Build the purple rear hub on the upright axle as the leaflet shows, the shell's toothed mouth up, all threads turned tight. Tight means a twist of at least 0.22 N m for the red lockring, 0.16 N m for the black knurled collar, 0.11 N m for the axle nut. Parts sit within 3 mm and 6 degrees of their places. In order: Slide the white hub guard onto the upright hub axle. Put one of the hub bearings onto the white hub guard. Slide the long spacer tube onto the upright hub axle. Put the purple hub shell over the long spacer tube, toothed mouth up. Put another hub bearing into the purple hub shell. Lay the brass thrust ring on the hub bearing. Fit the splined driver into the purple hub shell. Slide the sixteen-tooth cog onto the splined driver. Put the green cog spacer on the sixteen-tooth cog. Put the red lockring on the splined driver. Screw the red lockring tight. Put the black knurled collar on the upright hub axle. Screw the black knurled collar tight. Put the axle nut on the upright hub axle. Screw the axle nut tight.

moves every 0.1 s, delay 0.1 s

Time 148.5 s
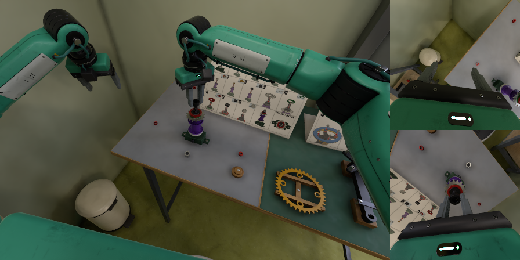C547 R501591370501600500412501452026e579548320 L421584384495594534599500515086e362571307

R499502499
hold
R500503500
R500503499
R500502498
hold
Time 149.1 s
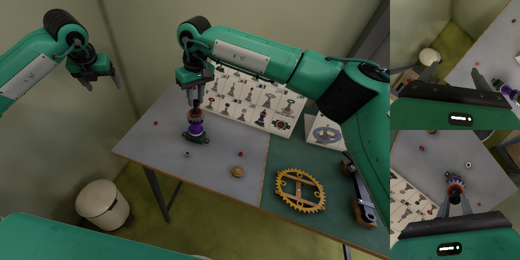C547 R501591370501600499412500452026e579548320 L421584384495594534599500515086e362571307

R500503497
R500503496
R499502496
R499500497
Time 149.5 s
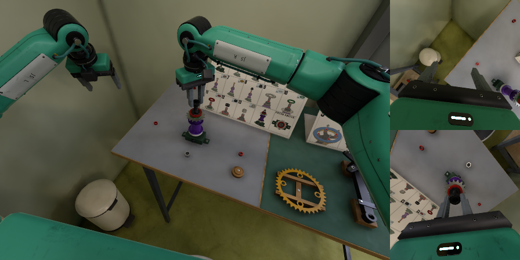C547 R502591370501600500412500452026e580548320 L421584384495594534599500515086e362571307

R500500498
R500502498
hold
R500502498
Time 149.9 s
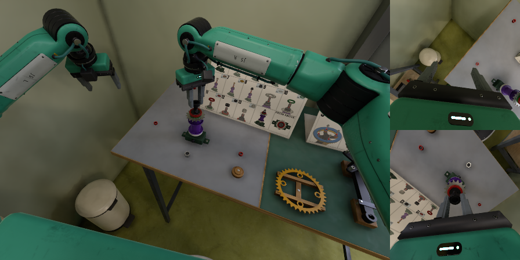C547 R502592370500600500412500452026e580548320 L421584384495594534599500515086e362571307

R501502499500500500500
R501502499
R501502498
R501502498
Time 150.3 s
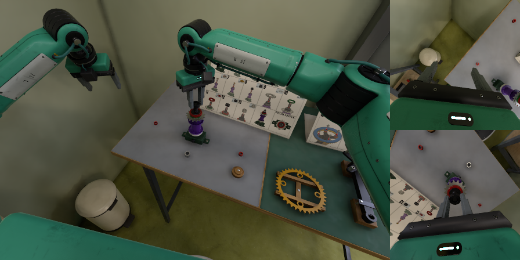C547 R502593370501600500412500452026e580549320 L421584384495594534599500515086e362571307

R501503499
R501503499
R501503498
R501503498
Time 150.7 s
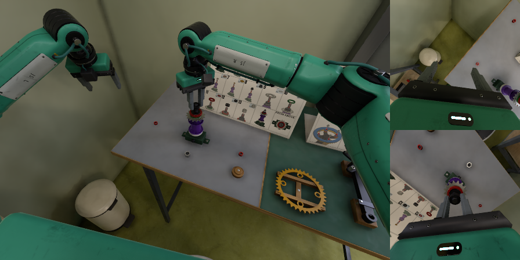C547 R502594370500600500412500452026e580550320 L421584384495594534599500515086e362571307

R501503498
R501503499
R501503499
R501503498
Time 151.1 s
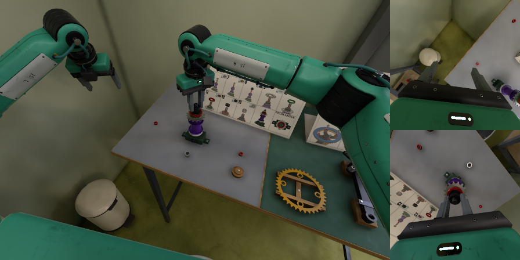C547 R502596370501600500412500452026e580550320 L421584384495594534599500515086e362571307

R501503498
R501503499
R501503499
R501503498
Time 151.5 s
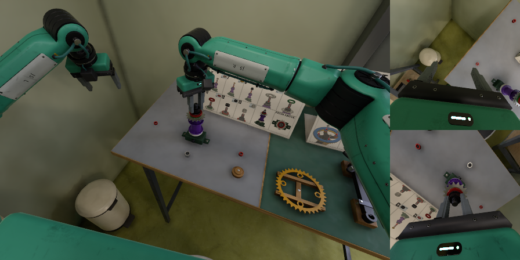C547 R502598370500600500412500452026e580551320 L421584384495594534599500515086e362571307

R501504498
hold
hold
R501504499
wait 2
R501503499499500500500
R501499499500500500500
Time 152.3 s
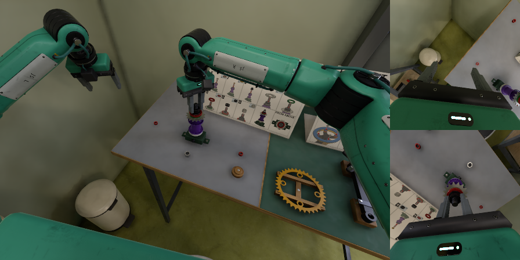C547 R502598370500600500412500452026e580552320 L421584384495594534599500515086e362571307

hold
hold
hold
hold
R501500499501503500500
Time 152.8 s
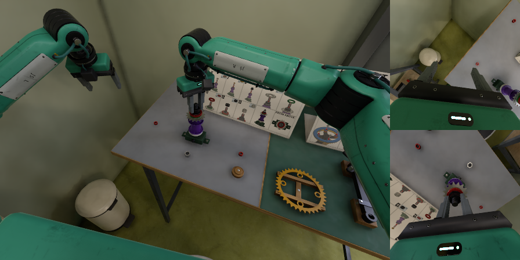C547 R502598370500600500412500452026e580551320 L421584384495594534599500515086e362571307

R501500499501519500500
R501501499500537500500
R501502499500546500500
R501502499501548500500
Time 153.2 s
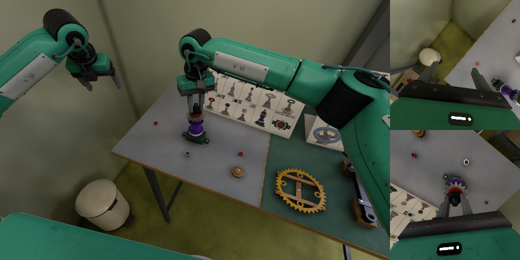C547 R502598370500600500403500478026e580552320 L421584384495594534599500515086e362571307

R501502499501548499500
R501502499500548499500
R501501499500547500500
R501501499500548500500
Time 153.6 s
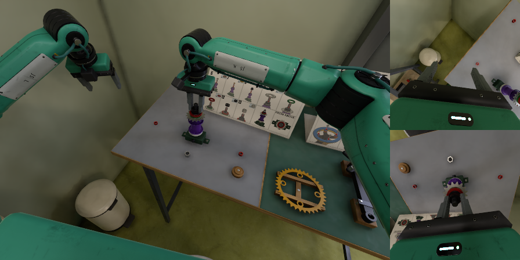C547 R502598370500600500411500546026e580551320 L421584384495594534599500515086e362571307

R501501499500548499500
R501501498500548499500
R501501498501548499500
R501500498500547500500
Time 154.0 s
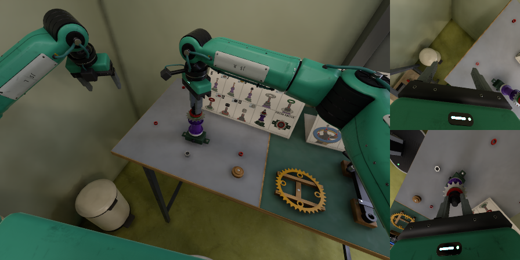C547 R502598370499600500462500592026e581551320 L421584384495594534599500515086e362571307

R501501498500547500500
R501501498500548500500
R501500498500548499500
R501501498500548499500
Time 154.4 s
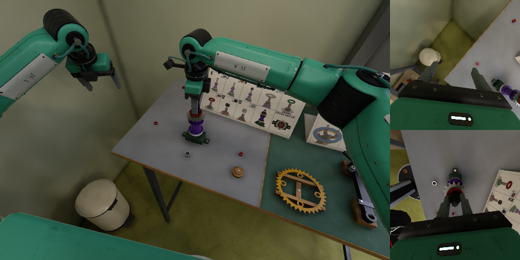C547 R502598370499600500530500595026e581551320 L421584384495594534599500515086e362571307

R501501498500547499500
R501500498501547500500
R501500498501547499500
R501500498500548499500
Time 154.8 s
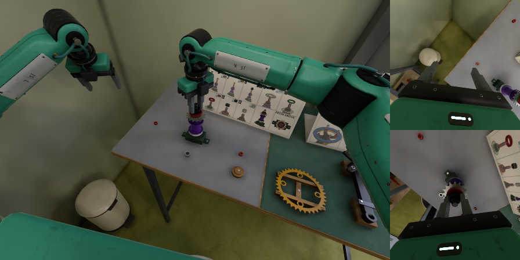C547 R502598370499600500584500554026e581550320 L421584384495594534599500515086e362571307

R500501498500548499500
R500501498500548500500
R500501498500547500500
R501500498500547499500
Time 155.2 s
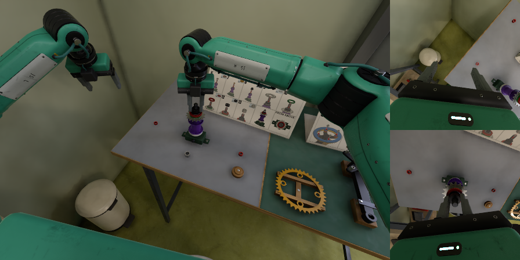C547 R502598370499600500599501486026e581550320 L421584384495594534599500515086e362571307

R500501499500547499500
R500501499500548499500
R500501499500548500500
R501501499500547500500
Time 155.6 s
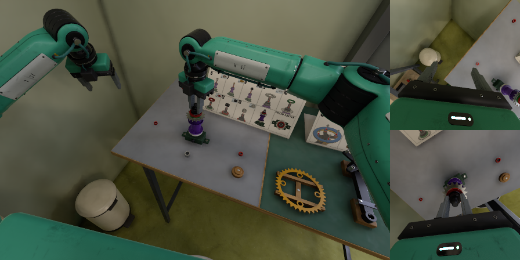C547 R502598370500600500567500425026e580549320 L421584384495594534599500515086e362571307

R501501499500547500500
R501501499500543500500
R500501499500526499500
R500501499500509500500
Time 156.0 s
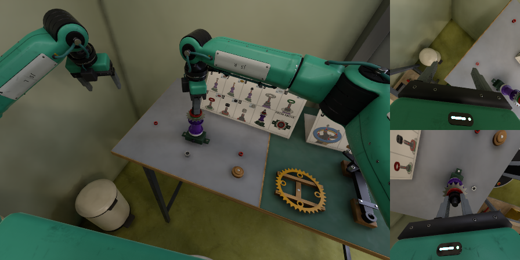C547 R502598370499600500506500400026e581548320 L421584384495594534599500515086e362571307

R500501499500502500500
hold
hold
R501499499500500500500
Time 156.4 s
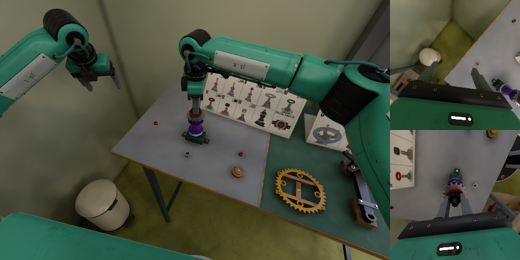C547 R502598370500600500496500400026e580548320 L421584384495594534599500515086e362571307

hold
hold
hold
R501499499500500500500
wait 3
R501499499500474500511
R501500499500450501500
R501500499499441501500
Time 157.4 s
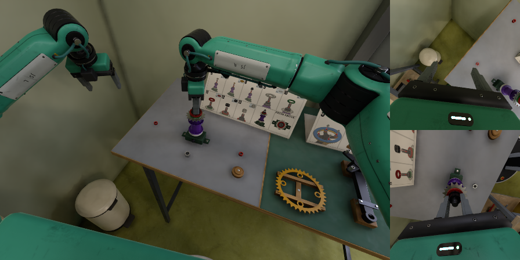C547 R502598370500600501510501400028e581548320 L421584384495594534599500515086e362571307

R501500498499441500500
R500499498500440500500
R500499498500441501500
R501499498500441501500
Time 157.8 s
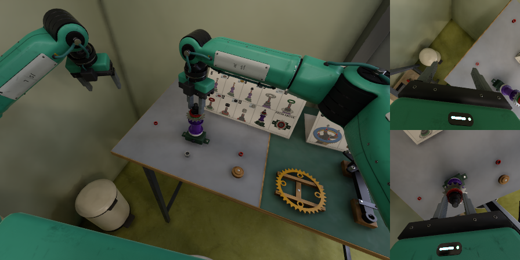C547 R502598370500600500583500444037e581549320 L421584384495594534599500515086e362571307

R502499499500441500500
R501499499500441500500
R500499499500440501500
R500499498500441501500
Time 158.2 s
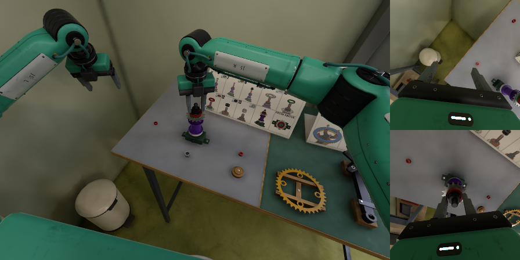C547 R502598370500600500596500527037e580550320 L421584384495594534599500515086e362571307

R501499498500441501500
R501499499500441501500
R501499499500440501500
R501499499500440500500
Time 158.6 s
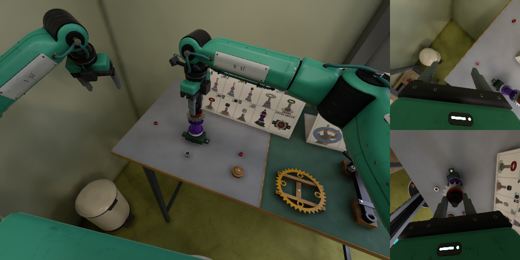C547 R502598370500600500542500591037e581550320 L421584384495594534599500515086e362571307

R501499498500441500500
R501499498500441501500
R501499499500441501500
R501499499500441500500
